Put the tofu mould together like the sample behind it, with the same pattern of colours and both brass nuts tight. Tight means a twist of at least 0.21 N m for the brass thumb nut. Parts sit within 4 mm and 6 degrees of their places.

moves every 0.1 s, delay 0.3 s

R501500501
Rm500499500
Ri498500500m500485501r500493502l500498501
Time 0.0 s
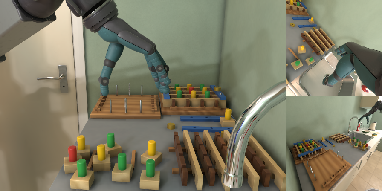C517 R500538379500600499596500526093t515490622i521603619m504605623r487605619l472601598e455498381

Ri496500500m500461494r500464501l501481507
Ri495500500m501443477r501442485l504457503
Rm502450466r503440464l509440482
Rm502472471r504463462l509453467
Rr503485473
Rm501497494l502495488
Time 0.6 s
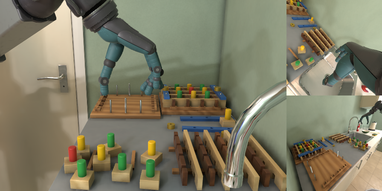C517 R500538379500600500596500526074t515490622i517603619m505555610r487557614l474569605e455498381

Rr500499495l502498494
R503498504t500504500i500497501r500500497
R507496510500502500500t500508500i499494502
R514495521500504500500t500510500i499491502
R522498533500506500500t500510500i499490503
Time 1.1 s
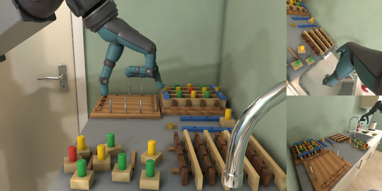C517 R500538379500600500596500526065t515490622i516603619m507537587r491532580l481533573e455498381

R528499542500507500500t500511500i500491502
R531500546500507500500t500511500i500493501
R531502547500507500500t500510500i500493501
R531505547500508500500t500507500i500491501
R529512545500508500500t500506500i500490501
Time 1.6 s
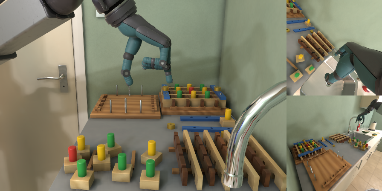C517 R510536393500600500598500518043t515506622i515590622m507536587r491532578l482532571e462497393

R527522542500507500500t500504500i500489500
R523534535500505500500t500504500
R519543528501504499500t500505500i500495500
R515548521501504499500t500507500i500494500
R511551516t500507500i500494500
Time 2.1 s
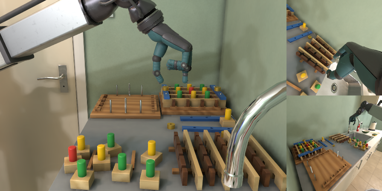C517 R525543416499600499600501504025t515516622i515575623m507536587r491532578l482532571e474501416

R507553511500502500500t500508499i500492499
R505555508t500504500
R503550505500501500500t500504500
R502543502t500504500
R501532501t500504500
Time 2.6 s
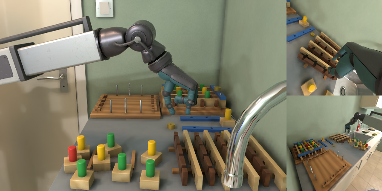C517 R531569425499600500600501499010t515526622i515565623m507536587r491532578l482532571e480522426

R500522501i500501500
R500512500
Ri500505501
R501500500t501509497i501496499m500499498r500499498l501500499
Rt500501500i500503500m499500500r500499500l500501500
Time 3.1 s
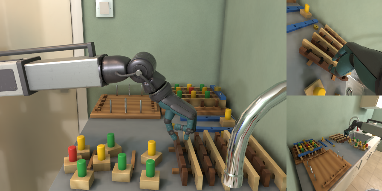C517 R532587426500600500600500499005t515531622i516564622m507536587r491532578l482532571e480539428

Ri500499500
Rt499496501i499502500l500500501
hold
R500503500i500499500
R501513500499500499500i500501500m501500500r500500499
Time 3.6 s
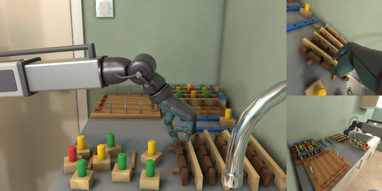C517 R532588426500600500600500499003t515533622i516566623m506536587r491531578l481533570e480540428

R501521500
R501520501i500499500
R501514500i500501500
R500509500i500500501
R500506500i500499500
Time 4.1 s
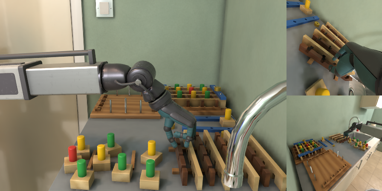C517 R532593426500600499600500499005t515532622i515566622m507536587r492531578l481532571e479544428

Ri500499500
Rt500505499i500496500m500500499
Rt502515495i502486497m500498496r500499497l501500497
Rt500499500i500501500m499500500r500501500l501500500
Ri500501500r500501500
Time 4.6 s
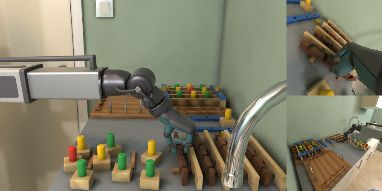C517 R532597426500600499600500499004t515532622i515565623m507536587r492531578l481532571e479548428

Rt500501500i501495499m500501501l500500501
R500500500t501510497i502488497m501499496r500499496l501500497
Rt501514495i502485496m501498496l502499496
Rm500498496r500499496
R500500500t501513496i502487496m500498496r500499496l502499496
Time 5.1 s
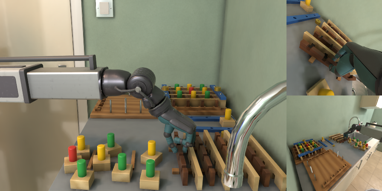C517 R532597426501600499600499499000t515534621i516559622m506536586r492532578l482532570e479548428

Rt501515495i502487496m500498496r500499496l501499496
Rt502515495m500499496r500499496l501499496
Rt502513495i502488496m500499496r500499496l501500496
Rt502512496i502490497m500499496r500499496
Rt501510497i501491498m500499496r500499496
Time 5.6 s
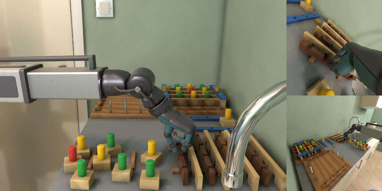C517 R532597426501600499600499499000t515536621i516557621m507533580r492530572l483530563e479548428

Rt501509497i501493498m500499496r500499496l500500498
Rt501510497i501492498m500500497r500500496
Rt501511496m500500497l500501499
R500498500r500500497l500501499
R500493501m500501498
R499482503500499500500
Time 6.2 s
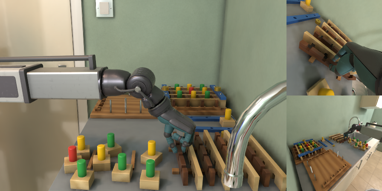C517 R532597426501600499600499499000t515535622i516557621m507532573r492528566l483530558e479548428

R498470506500498500500
R495462515500495500500
R491461528500490500500
R486466540500485500500
R483473547500483501500
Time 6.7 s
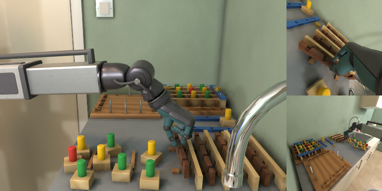C517 R531590427501600499600499500000t515535622i516557621m507533570r492528564l483531556e479542429

R482481551500482501500
R482486553500481500500
R482491555501480500500
R481493555501480501500
R481496554501480501500
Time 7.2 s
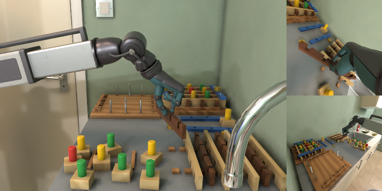C517 R524574447500600499597500525000t515535622i516557621m507533570r492528564l483531556e473529441

R481498554501480501500
R481499555501480500500
R481500555501480500500
R481501555500480501500
R481501555500480501500
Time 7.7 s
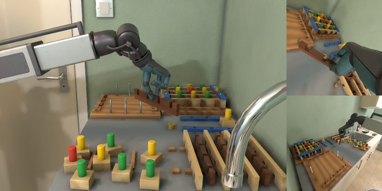C517 R514570476501600499582500557000t515535622i516557621m507533570r492528564l483531556e469526457

R481500555501480500500
R481500555501480500500t502512496r499501498
R481501555501480501500
R482502555501480501500
R482504554501481501500
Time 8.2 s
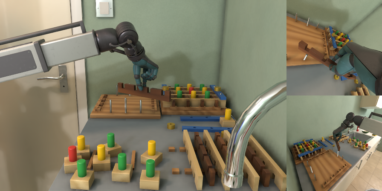C517 R504570504501600499557500582000t515535622i516557621m507533570r492528564l483531556e467526476

R482506554500481500500
R481511553500481500500
R482517551501481501500
R486523542501484501500
R490529530501489500500
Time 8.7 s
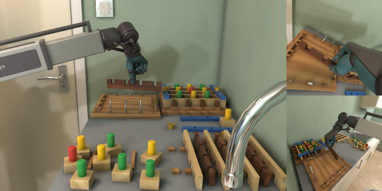C517 R495572533501600499526501597000t515535622i516557621m507533570r492529564l483531556e467527498

R495527516501494500500
R498520506
R500511500
R500505499
hold
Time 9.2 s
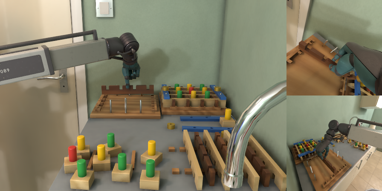C517 R488584552501600499502501600000t515535622i516557621m507533570r492529564l483531556e468537514

hold
hold
hold
hold
R502499498
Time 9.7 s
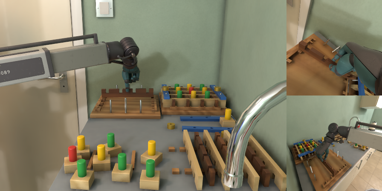C517 R488587553501600500501500600000t515535622i516557621m507533570r492529564l483531556e468539515

hold
hold
hold
R501500500498501499500
R502501503495503498500
R501502504495503497500
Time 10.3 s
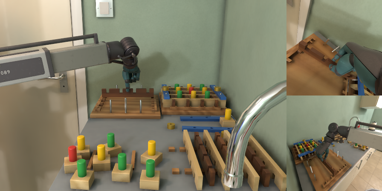C517 R488586552501600500501500600000t515535622i516557621m507533570r492529564l483531556e468539514

hold
R500502499
R501504499
R501506499
R500505499t503513495i501493498r500500499
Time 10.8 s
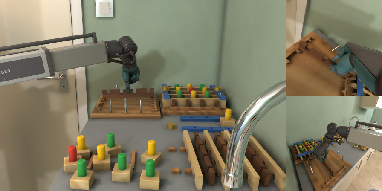C517 R488587554504600494505506600000t515535622i516557621m507533570r492529564l483531556e466539518

R499504499
R500504499
R501505499500500502500
R502506499
R503506499500500503500
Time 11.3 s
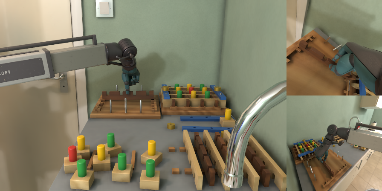C517 R488590553504600494505506600000t516536621i516558621m507533570r492529564l483531556e466541517

R502504499
hold
hold
Rt502512496
Rt501506498i501496499
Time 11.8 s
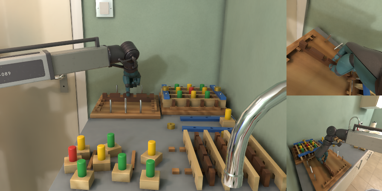C517 R488592553500600494504506600000t516536621i516558621m507533570r492529564l483531556e468543518

Rt501500500i500501500r500500499
R501499499t500499500r500500499
R501498500r499500500
R501496500t500499500i500501500r499500500
R500493499r500500499
R500491499t500495500i499506501m500500502r500500501l500500502
R501491499t500493500i499507501m500501508r500501505l500500506
R501494499t500495500m500502511r500501506l500500509
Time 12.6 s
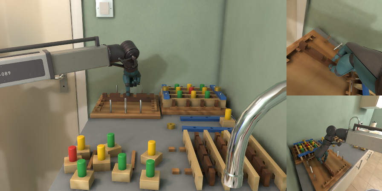C517 R488591554500600494504506600000t515533622i516560622m507533570r492529564l483531556e468542518

R501497499t500498500m500502507l500500505
Rm500502508r500500506l500501507
Rm500502506r499500505l500501506
R501499499t500502500i500497500m499502506r499502506l500502507
R502492496500502500500l500501504
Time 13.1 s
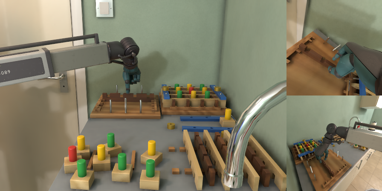C517 R488588553500600494504506600008t515528622i515567623m507535580r492530571l482531563e468540518

R503485492500504500500t500506499i501493499m500499499r500501500l501500501
R507482479501509500500t500502500i500499500m501500500r500500501l500500501
R512484467501514500500t500503499i500497499r500500499
R516489459501518500500t500500501i500502500m500500501r500499500
R517495457501519500500r500500499
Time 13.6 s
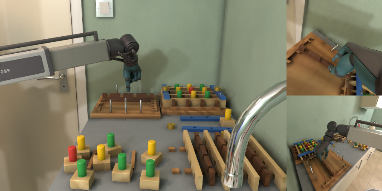C517 R489584551500600494509506599003t515531621i516562622m506536586r491531578l482532570e468537516

R517499455500520500500
R516500455500520500500
R516500455500520500500
R517500456501520499500
R517500456500519499500
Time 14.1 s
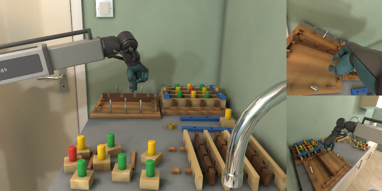C517 R496580532499600496537504593003t515532622i516563622m506536587r491531578l481532570e466534499

R516500456500519499500
R517500456500520499500
R516500456500520499500
R516500456500520500500
R517500456500520499500
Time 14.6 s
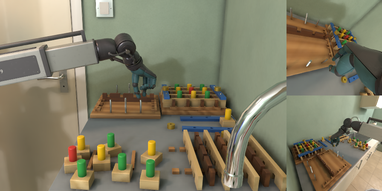C517 R505580507498600498570502572003t515532622i516564622m506536587r491531578l481532570e465534482

R517501456499519499500
R516501456499519499500
R516500456500520499500
R517500457500520499500
R517502457500520499500
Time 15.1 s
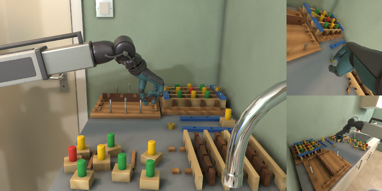C517 R513581484499600499590501543003t515532622i516564622m506536587r491531578l481532570e465534468

R516505457499519499500
R514511463499517500500
R511517471499513500500
R507518483499508500500
R504514493499504499500
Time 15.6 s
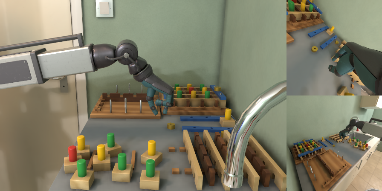C517 R520581463500600500599500512003t515532622i516564622m506536587r491531578l481532570e468535456

R501509498
R500503500500500500500
hold
hold
hold
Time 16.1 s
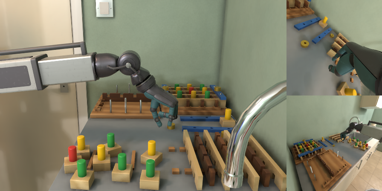C517 R523588455501600500600499498003t515532622i516564622m506536587r491531578l481532570e470541453

hold
R501501501
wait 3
B502497500
B506487500
B513473500
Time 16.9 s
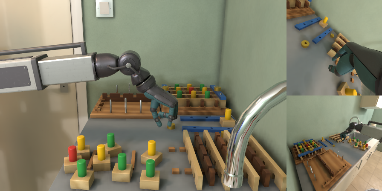C517 R523589455500600500600500499003t515532622i516564622m506536587r491531578l481532570e470542453

B519459500
B524451501
B526447501
B525449501
B521455500
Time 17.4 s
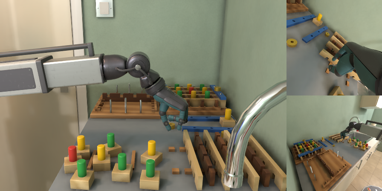C517 R532589445501600500600499499003t515532622i516564622m506536587r491531578l481532570e477542444

B517465500
B510478500
hold
hold
hold
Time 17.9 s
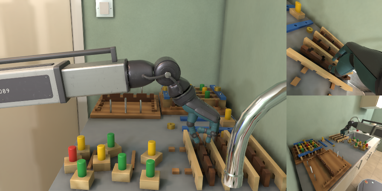C517 R549589426500600500600500499003t515532622i516564622m506536587r491531578l481532570e495541425

hold
hold
hold
hold
R501509501
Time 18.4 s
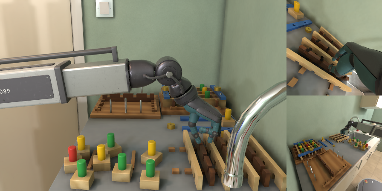C517 R549588426501600500600499499003t515532622i516564622m506536587r491531578l481532570e496541423

R502517502
R502515502
R501507501
R500506500
R500509500
